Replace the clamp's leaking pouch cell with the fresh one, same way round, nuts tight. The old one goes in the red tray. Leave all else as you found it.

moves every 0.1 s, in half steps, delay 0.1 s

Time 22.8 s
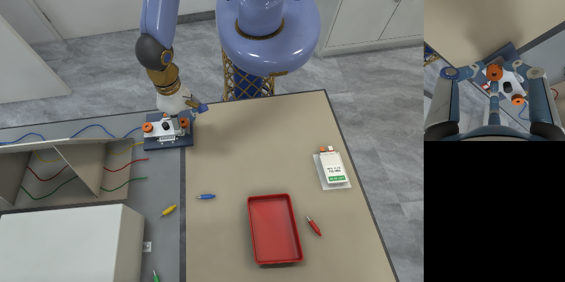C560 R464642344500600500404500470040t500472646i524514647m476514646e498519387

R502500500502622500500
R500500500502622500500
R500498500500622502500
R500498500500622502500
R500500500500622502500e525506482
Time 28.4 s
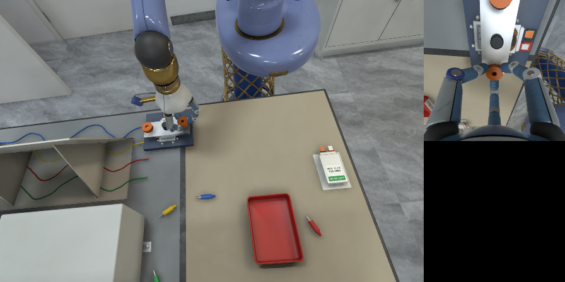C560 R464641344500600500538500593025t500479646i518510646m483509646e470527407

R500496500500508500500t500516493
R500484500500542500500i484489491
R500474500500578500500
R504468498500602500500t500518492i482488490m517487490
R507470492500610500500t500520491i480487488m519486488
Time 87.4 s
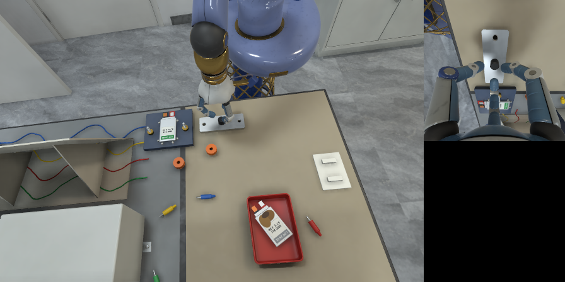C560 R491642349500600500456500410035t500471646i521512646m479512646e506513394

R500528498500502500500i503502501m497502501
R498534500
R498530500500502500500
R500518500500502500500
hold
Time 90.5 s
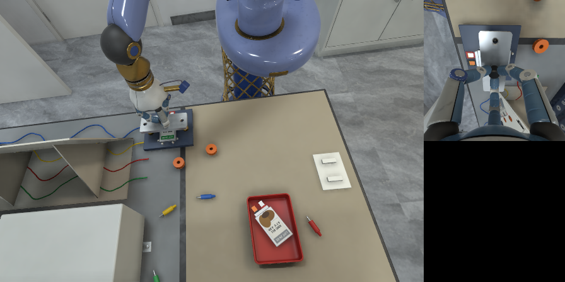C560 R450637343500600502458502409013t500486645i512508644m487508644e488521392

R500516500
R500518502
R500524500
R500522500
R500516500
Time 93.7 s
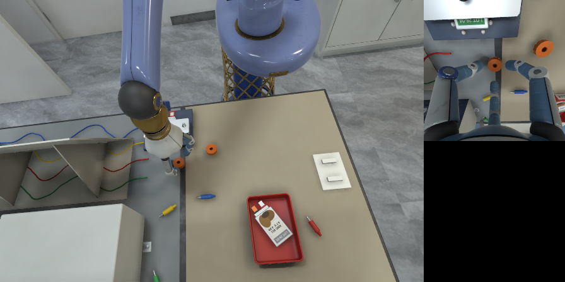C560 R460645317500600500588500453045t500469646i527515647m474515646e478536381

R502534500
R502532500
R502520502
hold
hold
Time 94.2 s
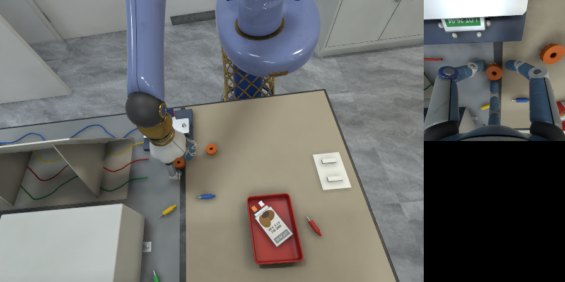C560 R460651317500600500588500453045t500469646i527515647m474515646e477539379

hold
Rt500505500i495497500m505497500
Rt500511500i490494500m509495500
Rt500512500i489494500m510494500
Rt500503499i495497498m505498498
Rt500509496i488493494m513493494
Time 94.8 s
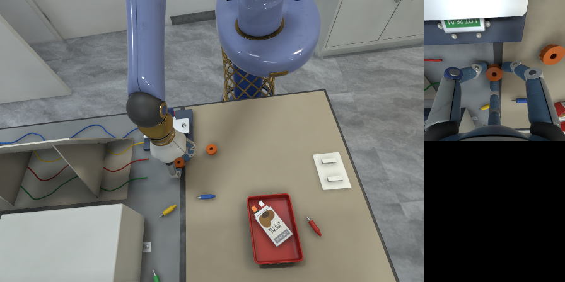C560 R460651317500600500588500452028t500478647i519511647m481511647e477539379

Rt500515492i480489488m520488488
Rt500519491i477487486m523487486
hold
R500490500500492500500m523487486
R500470500500476500500t500518491i477487486
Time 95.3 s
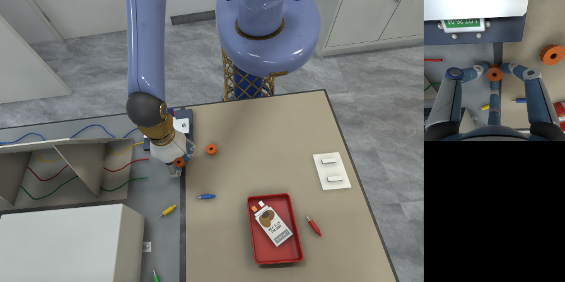C560 R460650317500600500589500454025t500480645i518510645m482510645e477539379

R498446502500454500500i476487486m524486486
R496426504500434500500t500519490i476486485m524486485
R480426521500420500500
R459442543500410500500
R439466566500410498500
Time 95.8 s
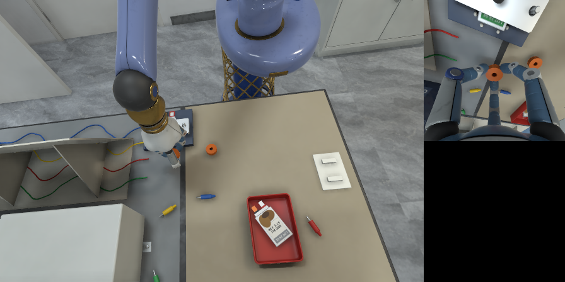C560 R457636320499600500600501504025t500480645i518510645m482510645e474532390

R428486579500416498500
R424498583500422500500
R426502581500426500500
R441512564502436500500
R467526536502452500500
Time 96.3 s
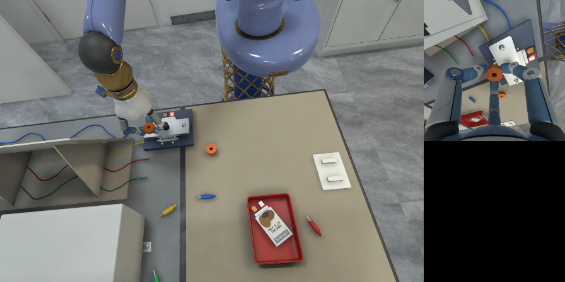C560 R439633340500600500572500569025t500480645i518510645m482510645e465532407

R489528511500470500500
R498516502500486500500
hold
hold
hold
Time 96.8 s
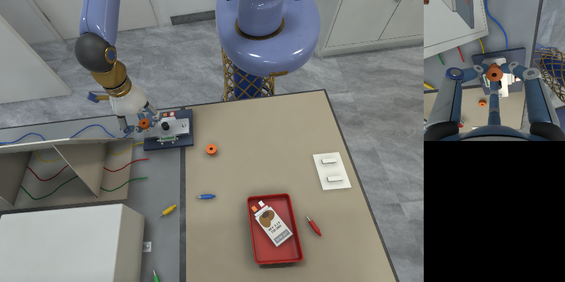C560 R436637342500600500557500582025t500480645i518510645m482510645e463535408

R502510502500494500500
R502522502500490500500
R502524502500492500500
R502518500
R500510500
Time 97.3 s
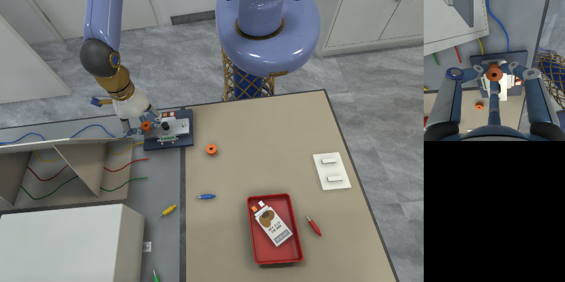C560 R436642343500600500553500585024t500480645i518510645m482510645e461536407

hold
hold
R500502500500516500500e498502502
R500502500500536500500
R500502500500572500500
R500502500500604500500
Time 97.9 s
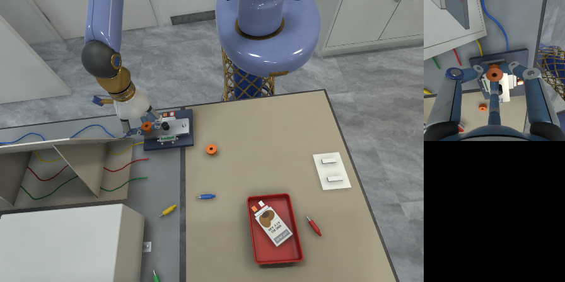C560 R436642343500600500567500574024t500480645i518510645m482510645e462536406

R500502500500620500500
R500502500502624500500
R500502500502624500500
R500502500500624500500
R500502500500624500500
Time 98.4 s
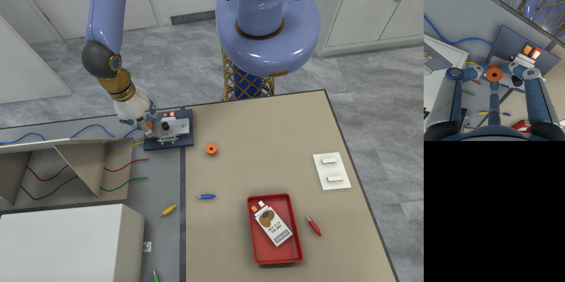C560 R437642343500600500594500467024t500480645i518510645m482510645e469531400

R500502500502624500500
R500502500502624500500
R500502500500624500500
R500502500500624500500e522496477
R500502500500626500500
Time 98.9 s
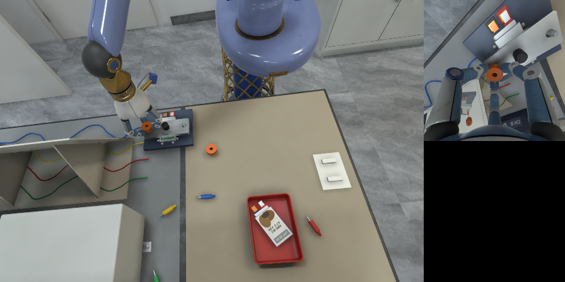C560 R437642343500600500513500401024t500480645i518510645m483510645e476529393

R500500500500626500500
R500500498500624500500
R500502498500624500500
R500500500500622500500
R498500500500622500500
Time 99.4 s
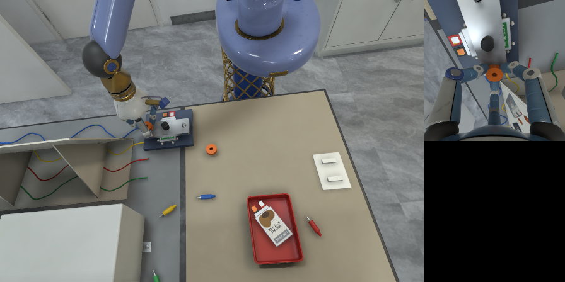C560 R437642343500600500423500436024t500480645i518510645m482510645e483528386

R498502500500622500500m524484485
R500500498500622502500
R500500498502622502500
R500500500500622500500e522506475
R498500500500622500500
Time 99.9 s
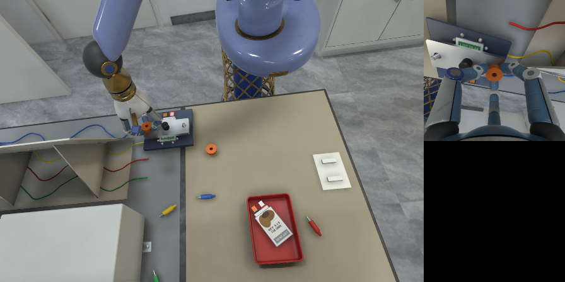C560 R437642343500600500408500540025t500480645i518510645m482510646e490529379

R498500500500622502500
R500500498500622502500
R500500500500622500500
R500500500500622500500
R500500498500622502500
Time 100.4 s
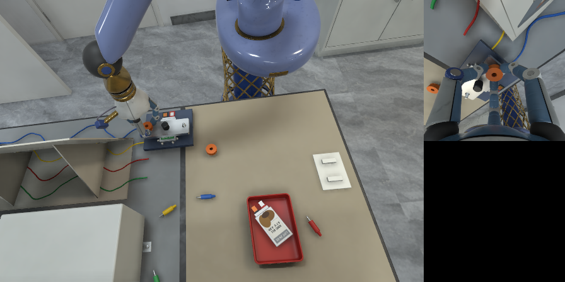C560 R437642343501600500495500600025t500480645i518510645m482510646e496532371

R500500498500622502500
R500500498500622500500e520516475
R498500500500614500500
R498500500500574500500
R500500498
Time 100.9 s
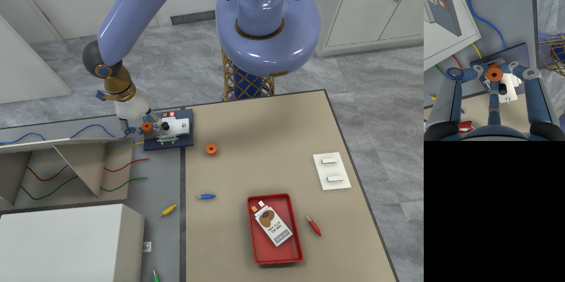C560 R437642343500600500586500551025t500480645i518510645m482510646e501536366

R500500498500504500500
hold
Rt500515493i482489490m519488489
Rt500505498i493496497m507496497
Rt500499500i500501500m499500500
R498500500500496500500t500499500i501500500m499500500
R500500500500492500500t500498500i501500500m498500500
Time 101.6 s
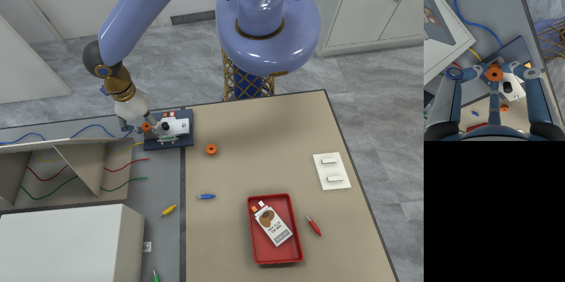C560 R437642343500600500586500551029t500478645i520511646m481511646e501536365

R500500500500480500500t500498500i501500500m498501500
R500500500500464500500t500496500i502501500m497501500
R498500500502430500500t500498500i502501499
R500500500502398500500
R500500500500380500500t500499500i502501500m498502500
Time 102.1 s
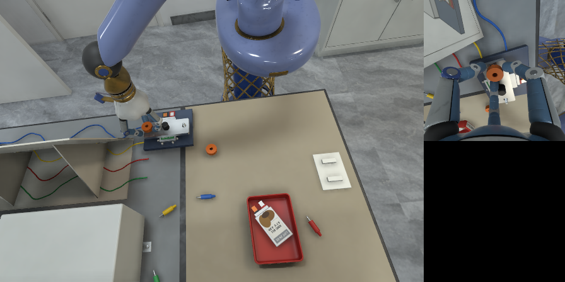C560 R437642343500600501553499585034t500475646i522512646m478512646e499534368

R500500502500378500500t500498501i502501501
R500498502500378500500i502501501
R502498500500378498500t500498501
R500498500500378498500i501501500m499500500
R500500500500378500500t500499500
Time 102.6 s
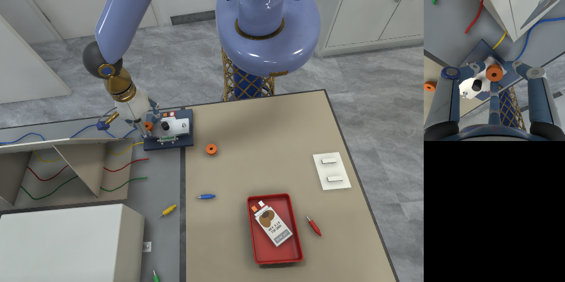C560 R437642343500600500438499579039t500472647i524514646m476514646e492530375

R500500500500378500500
R500498500500380498500
R500500500500380498500
R500500500500378498500m500501500
R500500500500378500500
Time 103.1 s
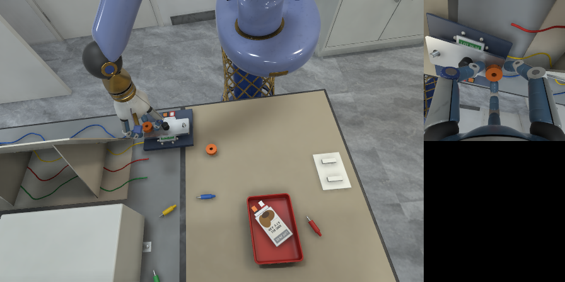C560 R437642343500600500402500481040t500472647i525514646m476514646e486529382

R500498500500380500500
R500498500500380498500e470500532
R500500500500378498500
R498500502500378498500
R500500500500378500500
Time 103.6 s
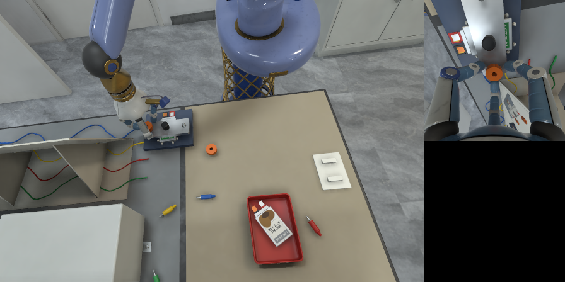C560 R436642343500600500473500404040t500472647i525514646m476515646e479528389

R500500500500378500500
R502500500500378498500
R500498500500380498500
R500498500500380500500
R500500500500378500500
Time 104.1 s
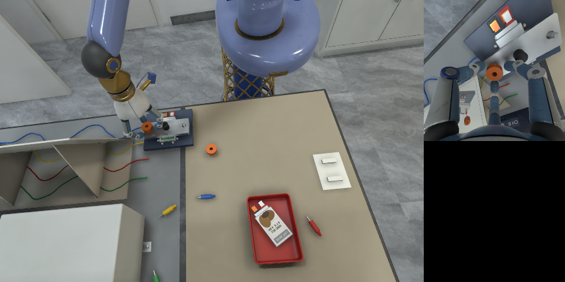C560 R436642343500600500565500424040t500472647i525514646m476515646e473530396

R502500500500378500500
R500500500498378500500
R500500500498378498500
R500500502500378498500e468518530
R500500500500380500500
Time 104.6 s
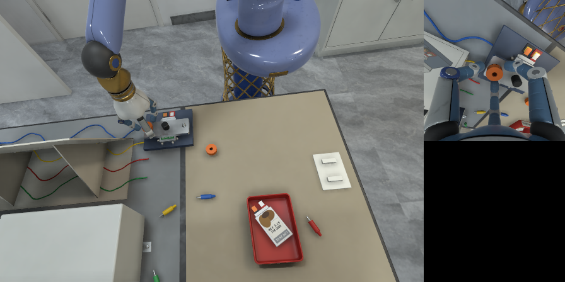C560 R436642343500600500594499535040t500472647i525514646m476515646e466533403

R500500500500380500500
R500500500498386500500
R500500500498426500500
hold
hold
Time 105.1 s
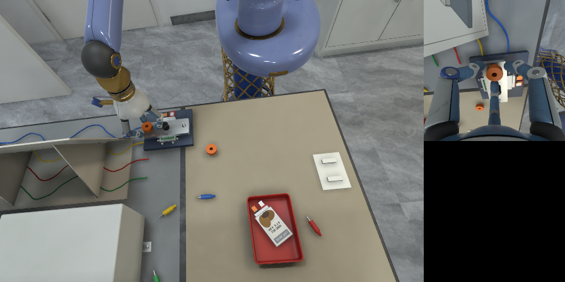C560 R436642343500600500553500585040t500472647i525514646m476515646e461537408

hold
Rt500503500i498499500m502499500
Rt500508500i493496500m506496500
R500498500500502500500t500502500i498499500m502498500
R500498500500504500500t500508497i489494496m511493496
R500500500500510500500t500504500i497498500m502498500
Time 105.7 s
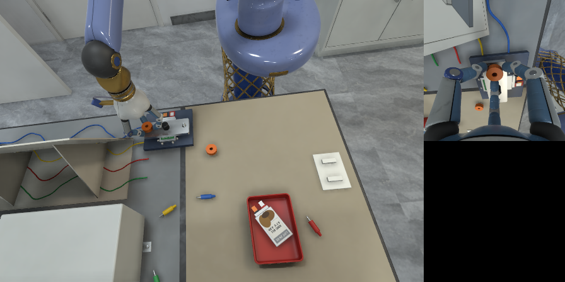C560 R436642343500600500554500584031t500477646i521512646m479512646e461536408

R500500500500522500500i501501501m499501501
R500500500502560500500t500505498i492496497m507496497
R500502500502598500500t500513493i481490490m518489490
R500500500500620500500t500519489i474485483m525484483
R500498500500624500500i475486484m524485485e524484480
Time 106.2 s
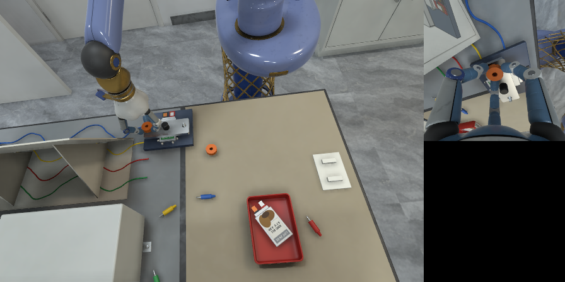C560 R436642343500600500593500536025t500480645i518510646m482511645e465533403

R500498500500624500500
R500498500502622500500t500517491i476487485
R500498500502624500500
R500498500500624500500
R500498500500624502500
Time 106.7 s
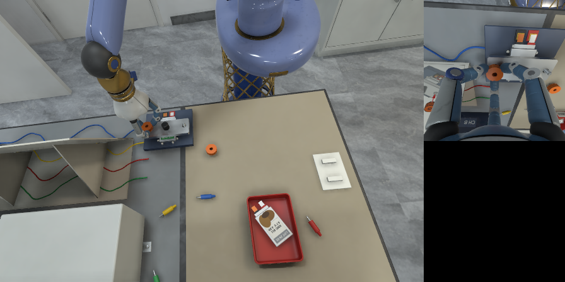C560 R436642343501600500580500440025t500480645i518510645m483510645e472530397

R500498500502622500500
R500498500500622500500
R500498500500622500500
R500498500500624500500
R500498498500624500500e524498478
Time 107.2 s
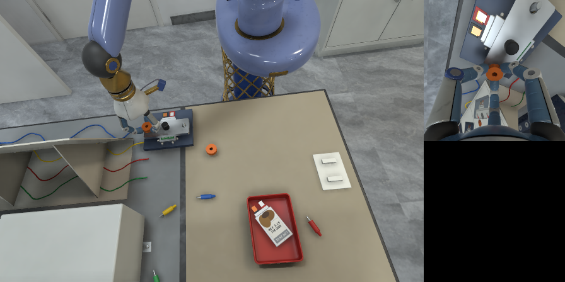C560 R437642343500600500482500402025t500480645i518510645m483510645e479528390

R500498500500624502500t500518491i475488485m522487486
R500498500502622500500
R500498500500622500500
R500498500500624500500
R500498500500624502500
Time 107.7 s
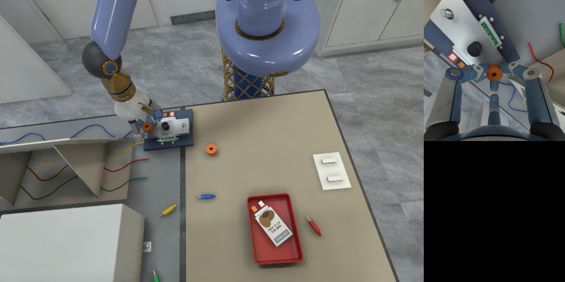C560 R437642343500600500404500473025t500479645i518510645m482510645e485529383

R500498500500624500500
R500496500500622500500
R498496500500622500500
R500498500502622502500e524506476
R500496500502624502500
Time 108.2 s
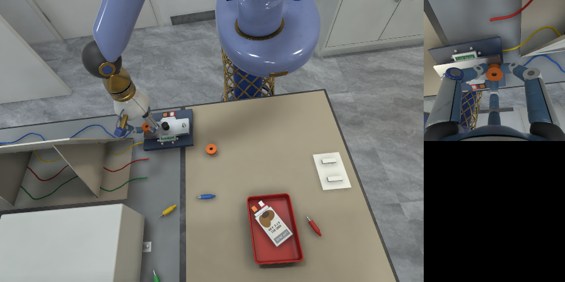C560 R437642343500600500442500581025t500480645i517510645m482510645e492530376

R500496500500624500500
R500496500500624502500
R500496500500622502500
R500496500500622500500
R500496500500624500500
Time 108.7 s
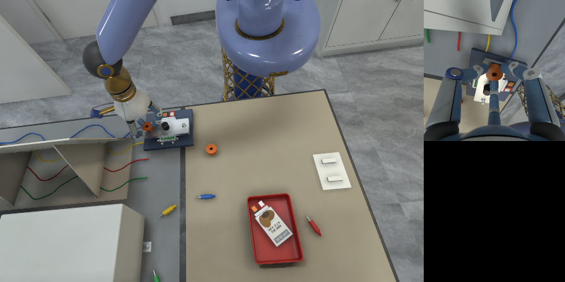C560 R437642343500600500548500588025t500480645i517510645m482510645e498534369

R500496498500616500500
R500496498500574502500
hold
R500496500500504500500
hold
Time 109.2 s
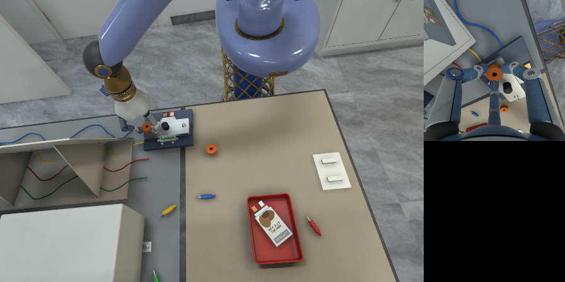C560 R437643343500600500587500549025t500480645i518511645m482510645e502537365

Rt500513493i481490489m518490490
Rt500505498i493496497m507496497
R500496498500498500500t500499500i501500500m500501500
R500496500500496500500t500499500i501500500m499501500
R500498500500492500500t500498500i501500500m499501500
R500498500500482500500t500498500i501500500m498501500
